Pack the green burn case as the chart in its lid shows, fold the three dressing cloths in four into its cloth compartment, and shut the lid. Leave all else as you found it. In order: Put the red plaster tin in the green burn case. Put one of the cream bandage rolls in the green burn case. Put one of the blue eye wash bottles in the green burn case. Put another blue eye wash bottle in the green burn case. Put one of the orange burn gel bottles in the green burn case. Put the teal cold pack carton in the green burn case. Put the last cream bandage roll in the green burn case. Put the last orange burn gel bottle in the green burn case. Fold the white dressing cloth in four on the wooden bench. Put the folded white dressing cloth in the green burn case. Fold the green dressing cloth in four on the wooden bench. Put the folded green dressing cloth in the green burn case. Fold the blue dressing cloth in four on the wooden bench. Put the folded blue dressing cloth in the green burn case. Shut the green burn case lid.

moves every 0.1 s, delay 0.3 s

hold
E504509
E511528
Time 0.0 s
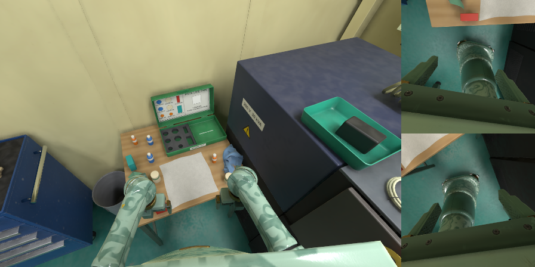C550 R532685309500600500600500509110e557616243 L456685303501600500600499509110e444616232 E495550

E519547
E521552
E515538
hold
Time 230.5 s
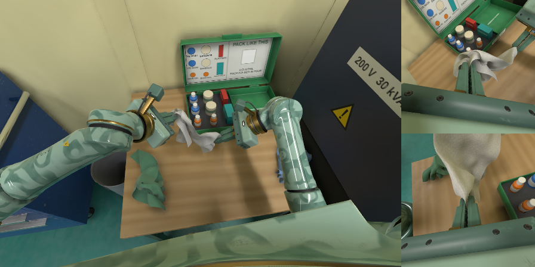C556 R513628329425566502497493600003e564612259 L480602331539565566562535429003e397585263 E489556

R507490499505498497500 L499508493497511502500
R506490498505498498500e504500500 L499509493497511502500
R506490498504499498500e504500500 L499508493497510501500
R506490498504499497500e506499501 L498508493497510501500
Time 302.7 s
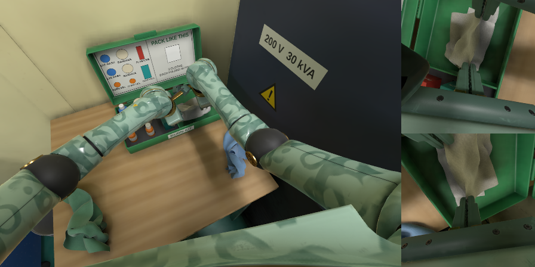C556 R502641378501595531467472590003e536588298 L479641367520584551543539418002e428584280 E489556

R501501498
hold
hold
R499497500 L499497500499500499500
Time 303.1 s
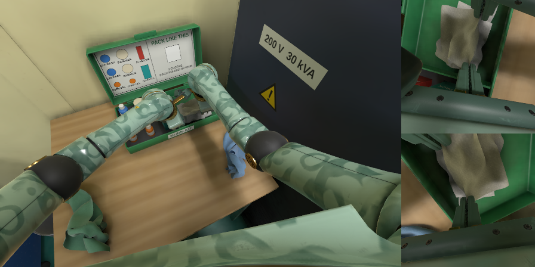C556 R503645375502596527471475592003e536589297 L481645365522586546541535416002e429585280 E489556

R499494501501499499500 L498494501499500498500
R497489503501498499500 L497490502498500497500
R496486504502497499500 L497486502498499496500
R495482505502497498500 L496482503497499496500
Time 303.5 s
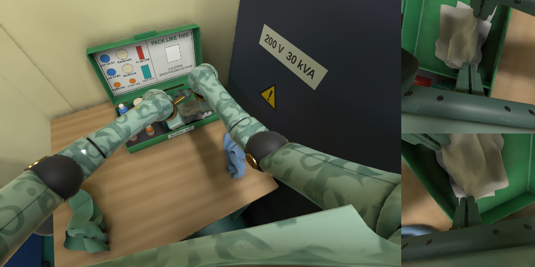C556 R503645375503596527471475592003e536588297 L480644365523586546541534416002e428584280 E489556

R495480506502497498500 L495480505497499495500
R495478507501497498500 L494480507497499495500
R495479508 L494481508497499495500
R495480509499499499500 L495480509496499495500
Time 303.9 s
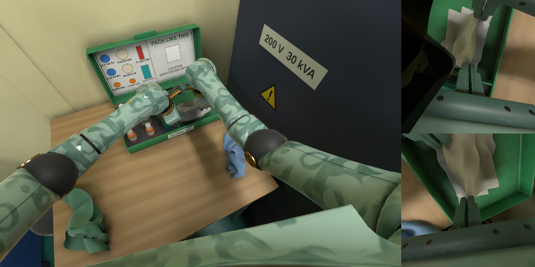C556 R502640377503596529467474591003e535587298 L479639366526586544544530415002e427583281 E489556

R495481510499499499500 L495481509496499496500
R495480510499499499500 L495480510497498496500
R495480509499499500500 L495481509497498496500
R495480509499499500500 L495480509497498496500
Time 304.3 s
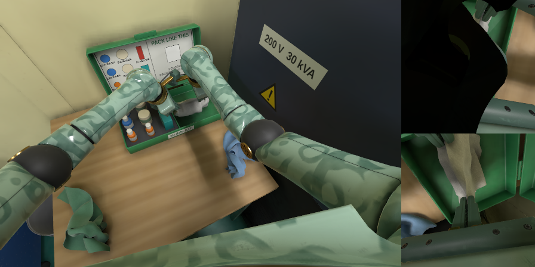C556 R500631381504595530464474590003e532582301 L477631369532586540547522414002e425579283 E489556

R495480509499499499500 L496481509497499497500
R495481509499499499500 L496482509497499497500
R496485507499499500500 L496486507497499497500
R497489505499499500500 L497489505498499498500
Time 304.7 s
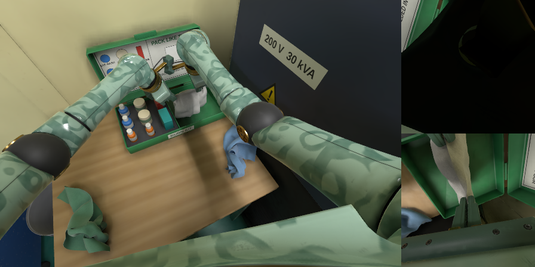C556 R497623385504596528462476589003e530573306 L475623373536586537550515415002e426574287 E489556

R498492503 L499493503499499499500
L499496501
hold
hold
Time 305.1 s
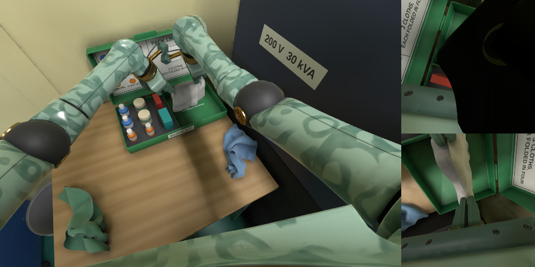C556 R495617388505596526461478589003e527563310 L473617377539586534552510415002e428569290 E489556

hold
hold
hold
hold
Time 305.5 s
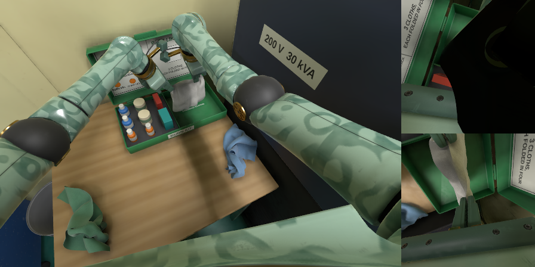C556 R495616388505596526461478589003e527562310 L473616377539586534552509415002e428568290 E489556

hold
hold
hold
hold
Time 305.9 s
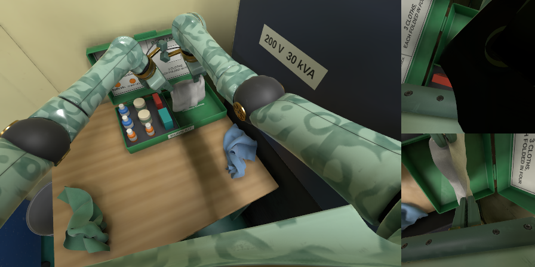C556 R495616388505596526461478589003e527562310 L473616377539586534552509415002e428568290 E489556

hold
hold
hold
hold
